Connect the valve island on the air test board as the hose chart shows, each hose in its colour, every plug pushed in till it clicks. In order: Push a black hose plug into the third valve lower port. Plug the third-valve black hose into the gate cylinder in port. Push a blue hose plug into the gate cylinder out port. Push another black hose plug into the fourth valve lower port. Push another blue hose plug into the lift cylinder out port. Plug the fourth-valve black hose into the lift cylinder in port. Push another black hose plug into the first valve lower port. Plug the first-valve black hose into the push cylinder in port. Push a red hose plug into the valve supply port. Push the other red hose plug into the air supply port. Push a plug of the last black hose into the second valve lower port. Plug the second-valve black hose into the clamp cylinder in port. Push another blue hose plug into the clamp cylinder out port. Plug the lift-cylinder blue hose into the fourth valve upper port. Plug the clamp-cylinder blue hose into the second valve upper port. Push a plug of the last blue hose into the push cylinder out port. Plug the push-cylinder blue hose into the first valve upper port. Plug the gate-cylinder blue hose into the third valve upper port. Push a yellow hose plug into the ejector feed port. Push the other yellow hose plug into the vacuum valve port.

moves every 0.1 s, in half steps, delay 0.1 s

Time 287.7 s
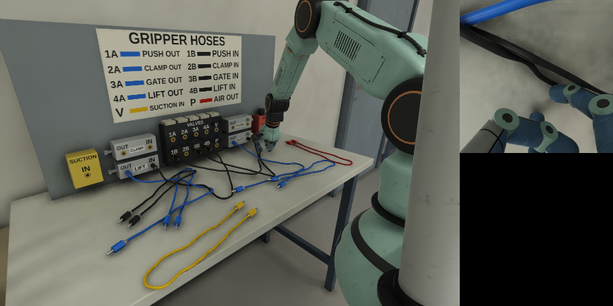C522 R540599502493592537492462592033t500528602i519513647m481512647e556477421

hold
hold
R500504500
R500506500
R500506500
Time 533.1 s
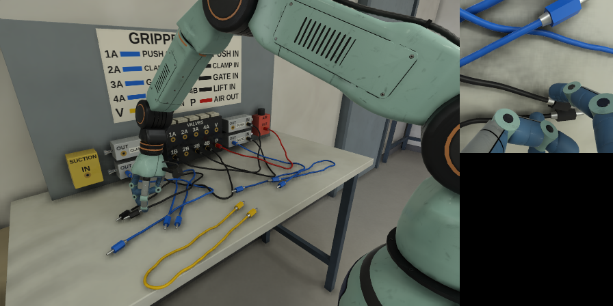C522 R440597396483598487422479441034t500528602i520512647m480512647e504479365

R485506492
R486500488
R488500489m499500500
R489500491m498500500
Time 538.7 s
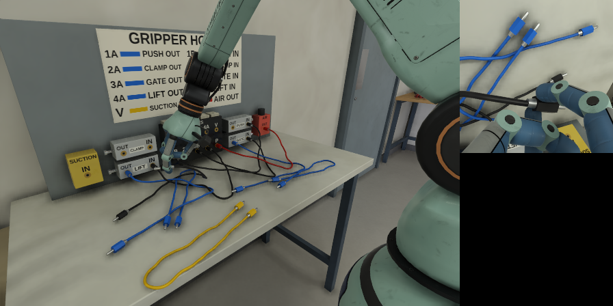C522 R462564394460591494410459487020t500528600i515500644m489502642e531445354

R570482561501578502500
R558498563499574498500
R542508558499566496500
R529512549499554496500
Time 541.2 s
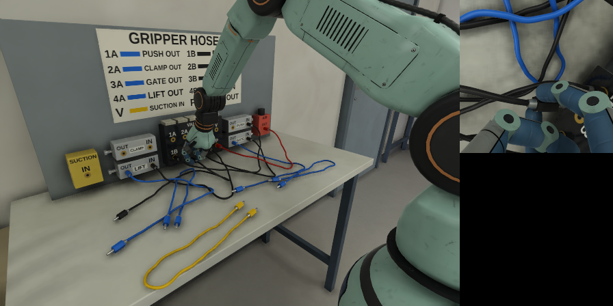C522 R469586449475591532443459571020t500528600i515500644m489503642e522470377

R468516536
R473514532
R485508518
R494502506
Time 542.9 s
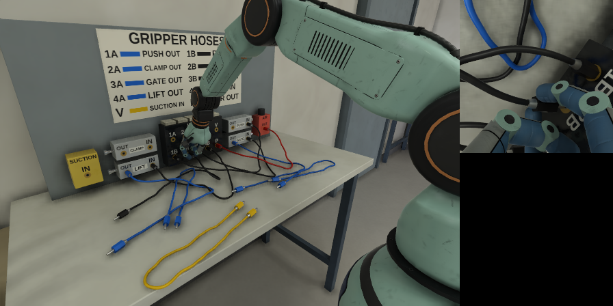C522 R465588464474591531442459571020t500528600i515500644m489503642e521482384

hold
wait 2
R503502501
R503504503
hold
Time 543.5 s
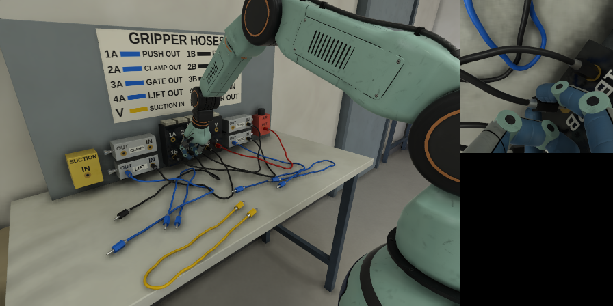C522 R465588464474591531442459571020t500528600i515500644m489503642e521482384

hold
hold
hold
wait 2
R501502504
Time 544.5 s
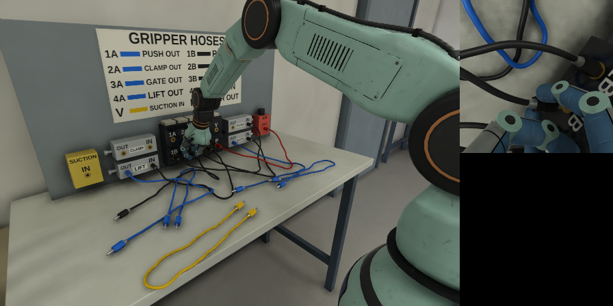C522 R465589465474591531442460571020t500528600i515500644m489502642e521484385

R499502504
R499502504
R499502504
R500500500
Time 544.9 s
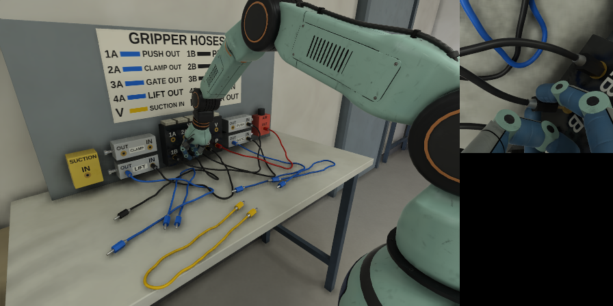C522 R465589466474591531442460571020t500528600i515500644m489502642e521485385

hold
hold
hold
hold
hold
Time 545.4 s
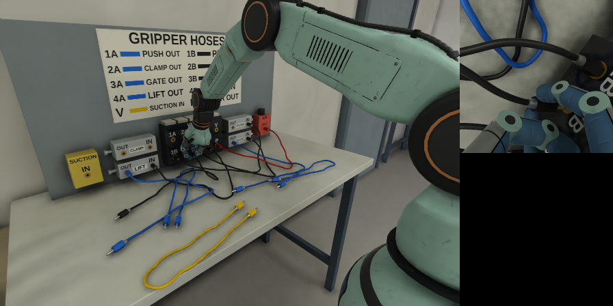C522 R465589466474591531442459571020t500528600i515500644m489502642e521485385

R496498501500504500500
R492496501500508500500
R489494499500512500500
R491494497502514499500
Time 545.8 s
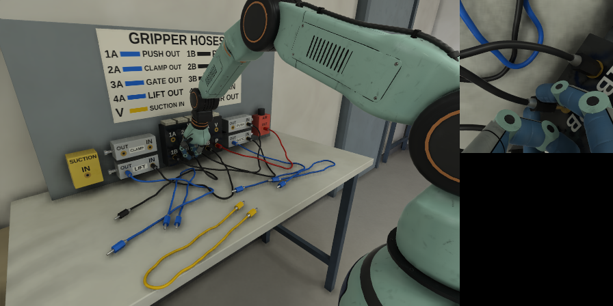C522 R464589466476591532445460573020t500528600i515500644m489500641e520485385

R493496498
R496498501500504500500
hold
hold
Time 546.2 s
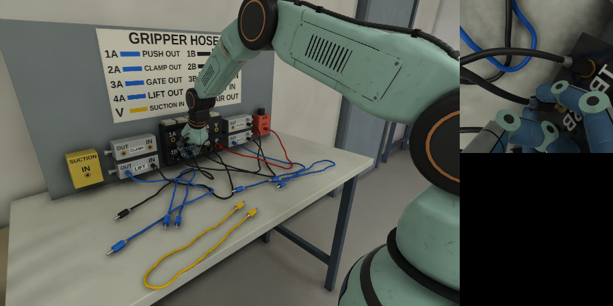C522 R463588465478591534449459576020t500528600i515500644m489499641e519484384

hold
R501502502503500503500
R501502504506502504500
R498500507505502503500
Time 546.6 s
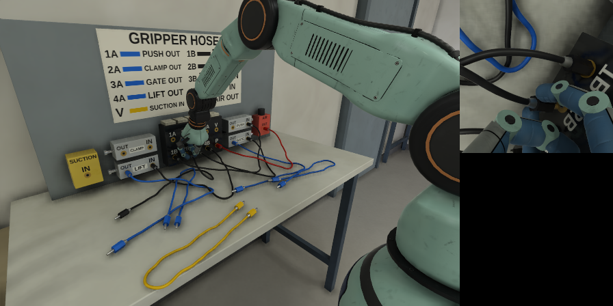C522 R463588465476591535450458576020t500528600i515500644m489499641e519484384

R495498510
R492498513
R490498514
R490500514
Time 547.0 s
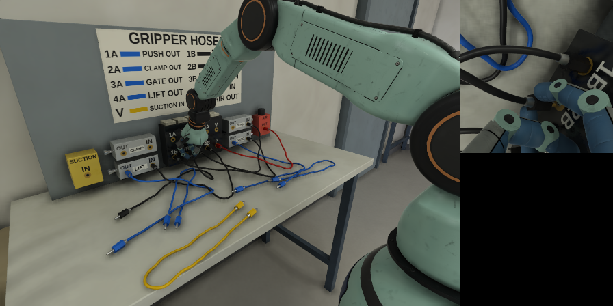C522 R462588466476590536451457575021t500528600i515497642m490496639e519484384

R490500514
R495502510
hold
R502502499
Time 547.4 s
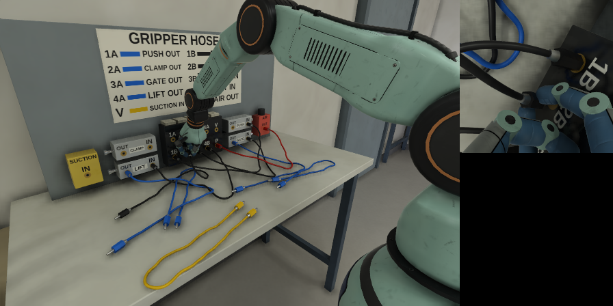C522 R461588468476590537451456575020t500528600i513502643m489495640e518486384

R504502494
hold
hold
hold
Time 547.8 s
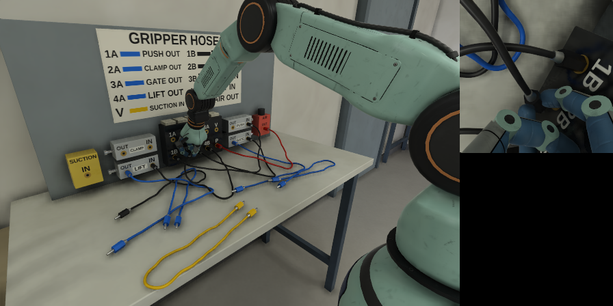C522 R462588467476590537451456575020t500528600i511507644m489495640e518485384

hold
hold
hold
hold
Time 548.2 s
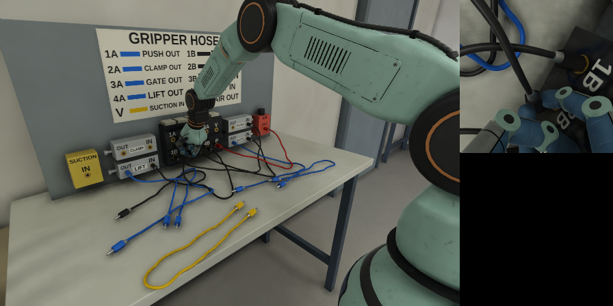C522 R461588467476590537451456575020t500528600i511508644m489495640e519485384

hold
hold
hold
hold
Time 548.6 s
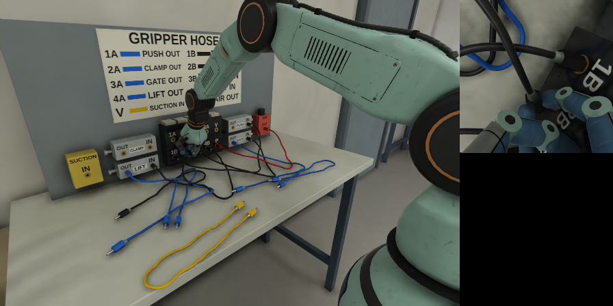C522 R461588467476590537451456575020t500528600i511508644m489495640e519485384

hold
hold
hold
hold
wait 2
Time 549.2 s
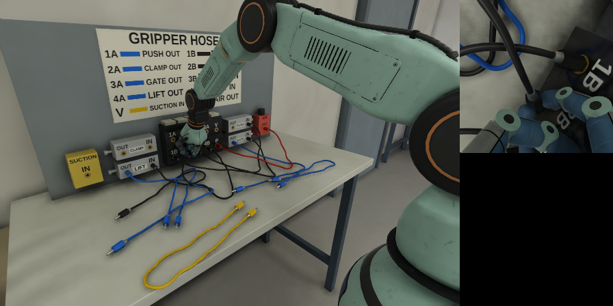C522 R462588467476590537451456575020t500528600i510508644m489495640e519485384

hold
hold
hold
hold
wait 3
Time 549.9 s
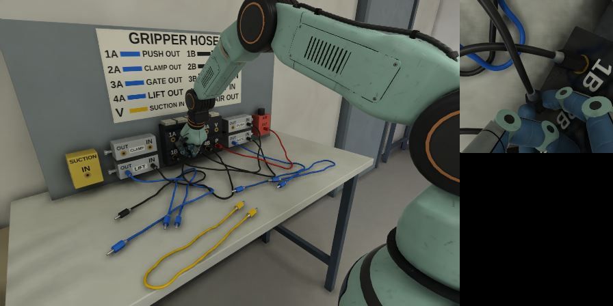C522 R462588467476590537451456575020t500528600i510508644m489495640e519485384

hold
hold
hold
hold
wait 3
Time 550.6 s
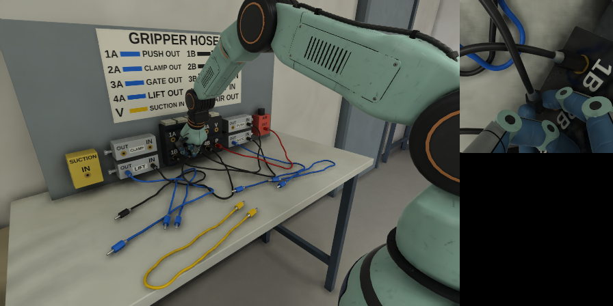C522 R462588467476590537451456575020t500528600i510508644m489495640e519485384

hold
R510500491500496500500
R517500480497492499500
R512502471497490499500
R500506468497490499500
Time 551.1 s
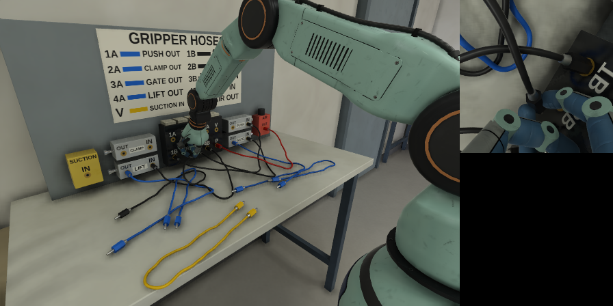C522 R463588465475590536449457574020t500528600i510508644m489495640e519483383

R494508468497490497500
R493508471497490497500
R494504481497494499500
hold
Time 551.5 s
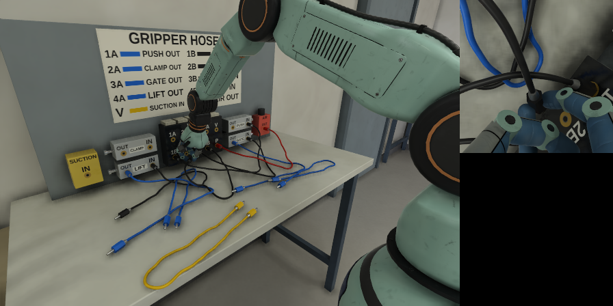C522 R462589458474591532442459571020t500528600i510509644m489495640e519480382

hold
hold
hold
hold
hold
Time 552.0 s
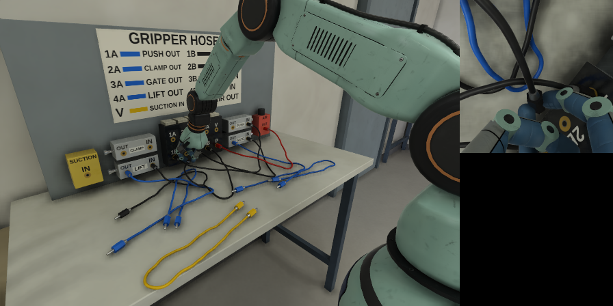C522 R462589457474591531442459571020t500528600i510509644m489494640e519480381

hold
hold
hold
hold
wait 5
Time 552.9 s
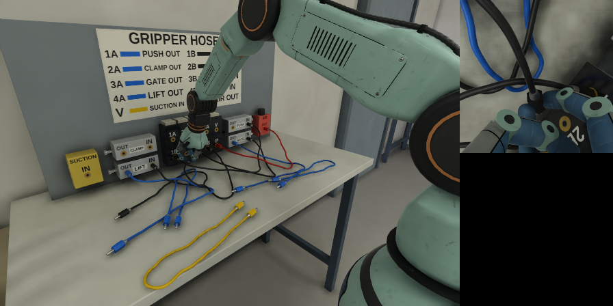C522 R462589457474591531442459571020t500528600i510509644m490494640e519480381

hold
hold
hold
hold
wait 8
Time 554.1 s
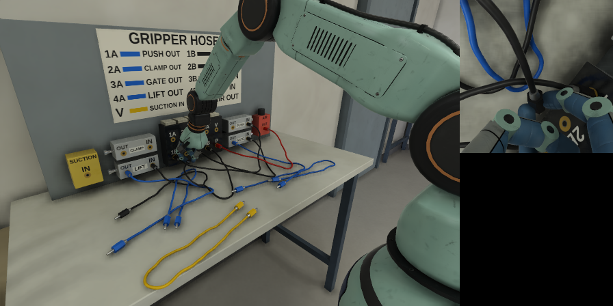C522 R462589457474591531442459571020t500528600i510509644m490494640e519480381

hold
hold
hold
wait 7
R511494496489526499500
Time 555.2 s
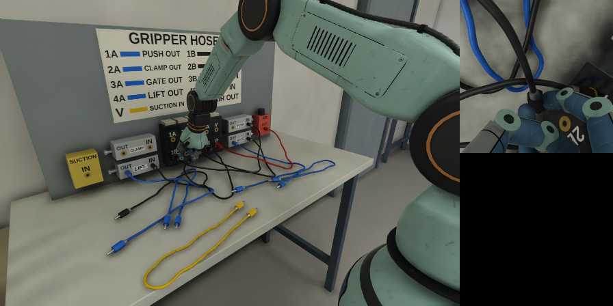C522 R462589457474591531442459571020t500528600i510509644m490494640e519480381

R523486494479552501500
R524484496479564499500
R521486499482568497500
R521488501485570494500
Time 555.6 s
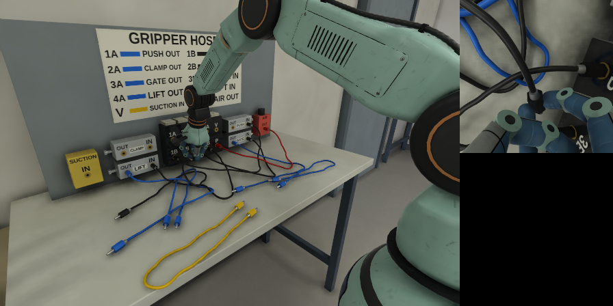C522 R467587456485595527473470592020t500528600i510509644m490494640e519480381

R521490501489572493500
R520492502494572494500
R520490504499572492500
R525488506503570491500
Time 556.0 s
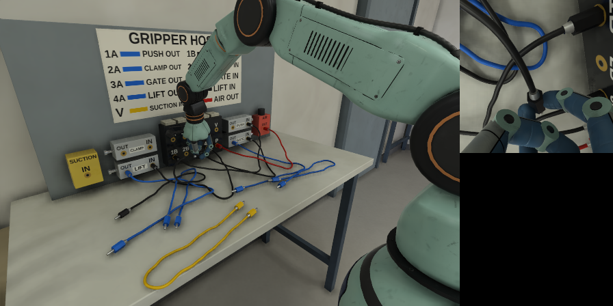C522 R472585457502597523524477594020t500528600i510509644m490494640e517482381

R528488508506562492500
R531488511504538494500
R531490511501514497500
R521494508
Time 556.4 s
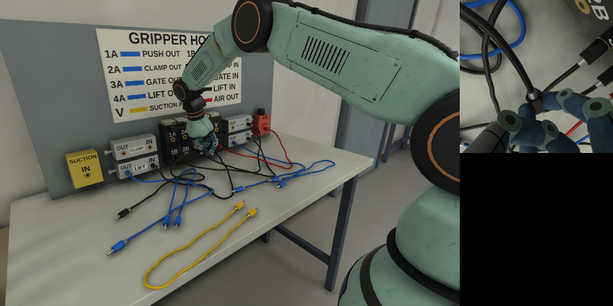C522 R478582459516596522555473579019t500528600i509509643m490494640e516485382

hold
hold
hold
hold
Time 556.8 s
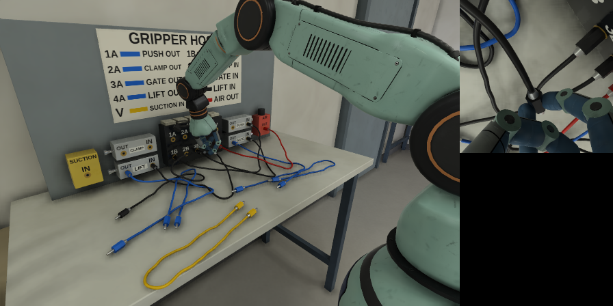C522 R480582459516596522556473579019t500528600i509509643m490494640e517484382

hold
hold
R503500501
R506500504
R509498508
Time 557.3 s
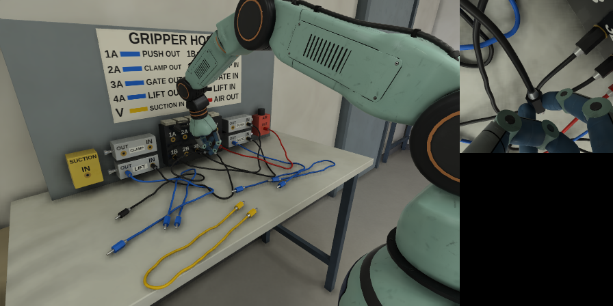C522 R481582459516596522555473579019t500528600i509509643m490494640e517484382

R509500508
R507500508
R507500508
R509500508
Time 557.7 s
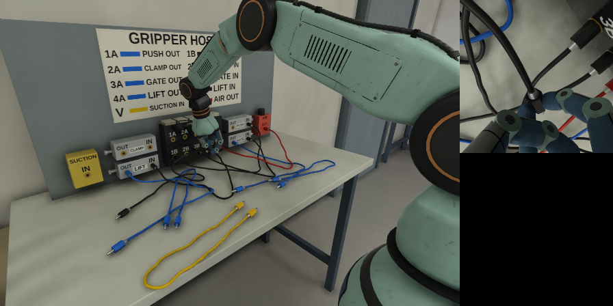C522 R482582461516596522555473579019t500528600i509509643m490494640e518484383

R509500508502500499500
R509500508
R507498508
R507500508
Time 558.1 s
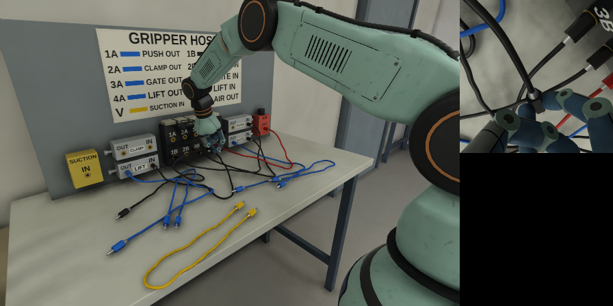C522 R484582463516596523555472578019t500528600i509509643m490494640e519485384

R509500508
R509500508
R509500508
R509500508
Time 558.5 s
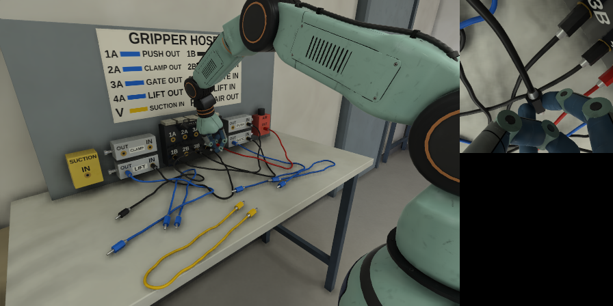C522 R486582465516596523555472578019t500528600i509509643m490494640e520485385

R507498508
R507500508
R509500508
R509500508
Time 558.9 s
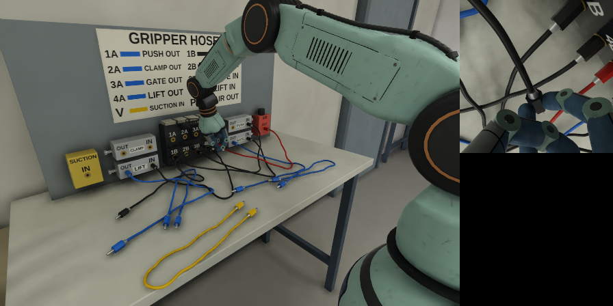C522 R488582466516596523555472578019t500528600i509509643m490494640e521485386

R509500508
R509500508
R509500508
R509500508
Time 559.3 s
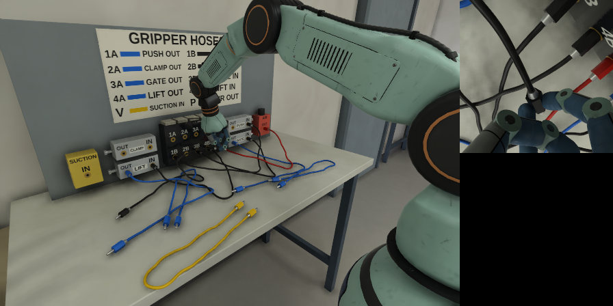C522 R490581468516596523555472578019t500528600i509509643m490494640e522486386

R509500508
R508500506
R506500506
R504500505
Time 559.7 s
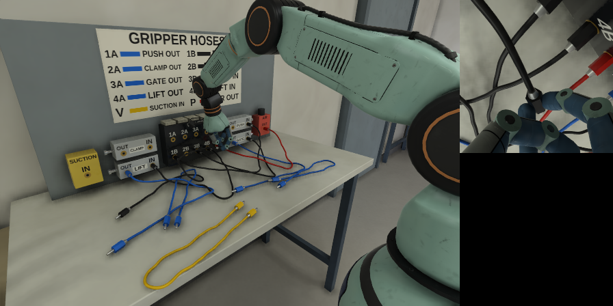C522 R492582470516596523555472578019t500528600i509509643m490494640e523486387

hold
hold
R500498500
hold
hold
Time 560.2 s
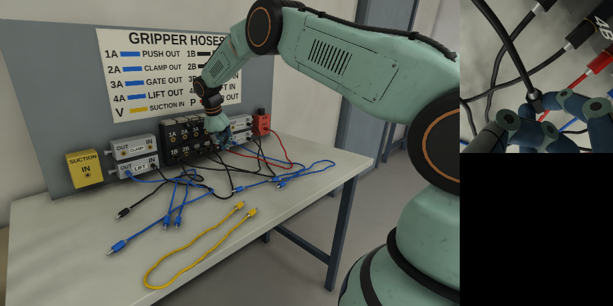C522 R492581470516596523555472578019t500528600i509509643m490494640e523486387

hold
hold
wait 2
R480504485494474508500
R462508473490448516500
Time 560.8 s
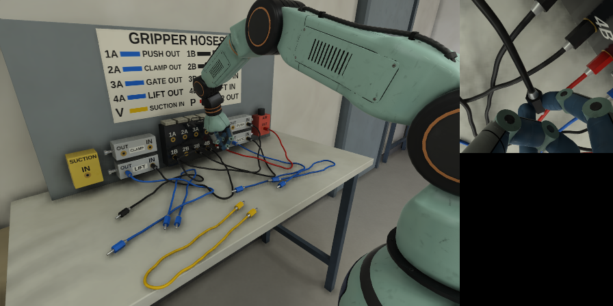C522 R491582470515596523553473580019t500528600i509509643m490494640e523486387

R456508468492438520500
R457508472496436520500
R458510476502436520500
R456510476508436518500
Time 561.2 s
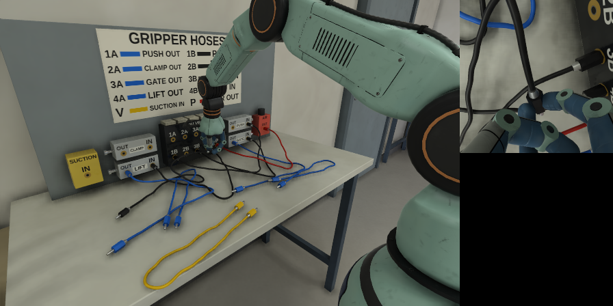C522 R481583463491597521514481597019t500528600i509510643m491494639e525480385

R457510478514438517500
R455512479520440515500
R451516480523444512500
R447516479526450508500
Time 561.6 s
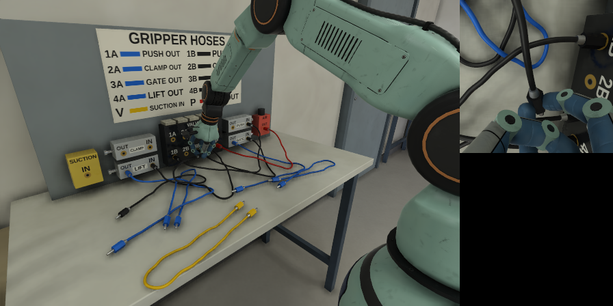C522 R471586459471593524473468591019t500528600i509510643m491494639e525477384

R452514482521464506500
R460512486513476502500
R479508492506488500500
R493502498
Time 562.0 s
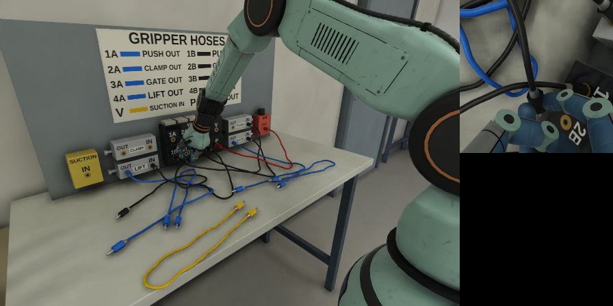C522 R461589456463589528453456577019t500528600i509510643m491494639e522478382

R498498501501500502500
hold
R500500500
R502500499497504499500
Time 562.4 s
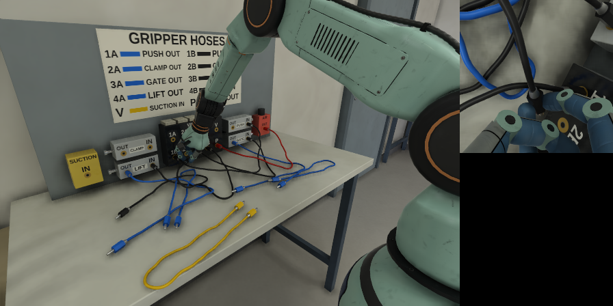C522 R461589456462588528453455576019t500528600i509510643m491494639e521478382

R512494498485522499500
R522488497474540498500
R527486500470552493500
R525486500471556488500
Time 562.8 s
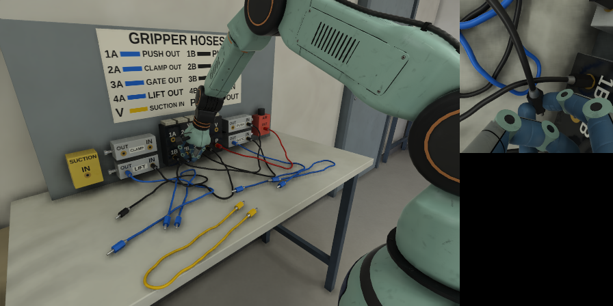C522 R464587455469592523470467590019t500528600i509510643m491494639e522478382

R522488503478560484500
R522490503484564482500
R522490503491566480500
R523492505499570477500
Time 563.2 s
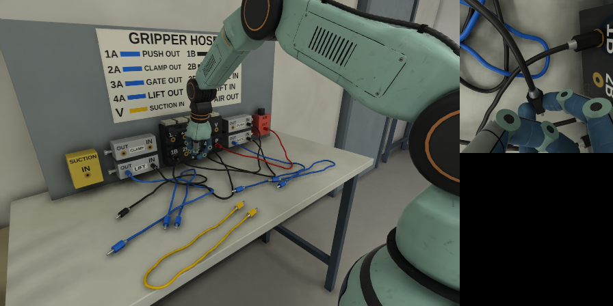C522 R470585455489598518512483598019t500528600i509510643m491494639e520480382

R524492509507572477500
R527490510512566477500
R532490513510542484500
R532492515
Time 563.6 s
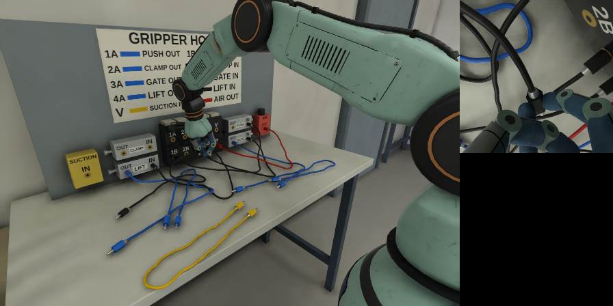C522 R476583457514597522554474580019t500528600i509510643m491494639e516485382

R522496510
R508498504500500500500
hold
hold
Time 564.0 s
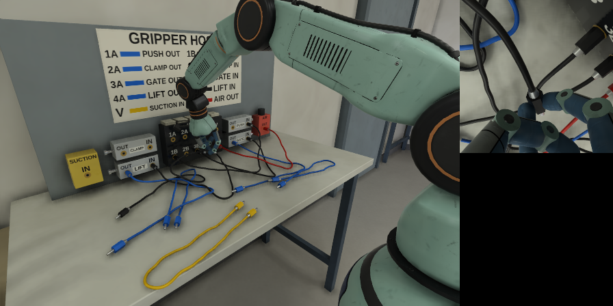C522 R480582459516596522556473578019t500528600i509510643m491494639e517484382

hold
hold
hold
R503500503
R508500506
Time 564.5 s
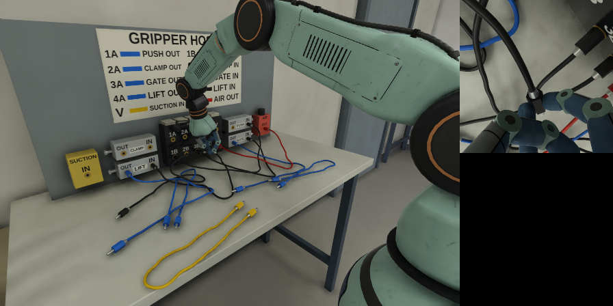C522 R480582459516596522556473579019t500528600i509510643m491494639e517484382

R509500508
R509500508
R509500508
R508500506
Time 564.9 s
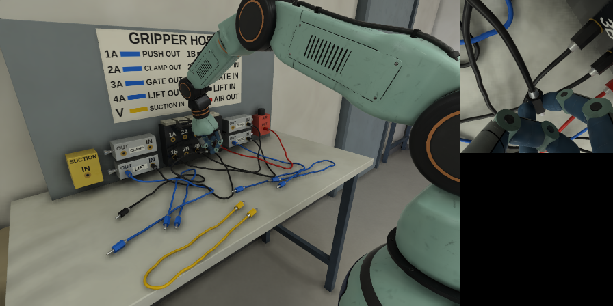C522 R482582461516596522556473579019t500528600i509510643m491494639e518485383

R508500506
R509500508
R509500508
R509500508
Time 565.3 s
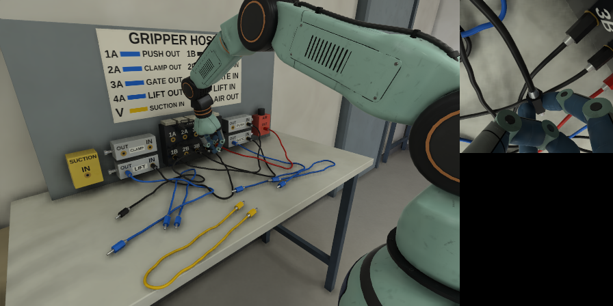C522 R484582463516596522556473579019t500528600i509510643m491494639e519485384

R507500508
R507500508
R509500508
R509500508
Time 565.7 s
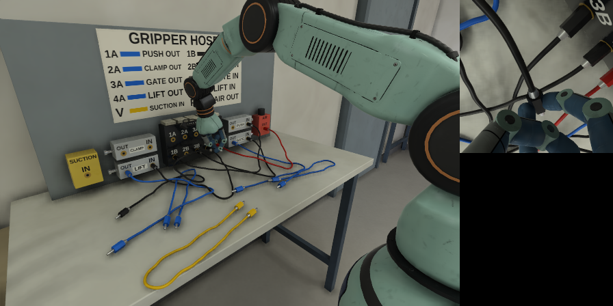C522 R486582464516596522556473579019t500528600i509510643m491494639e520485385

R509500508
R508500506
R508500506
R509500508
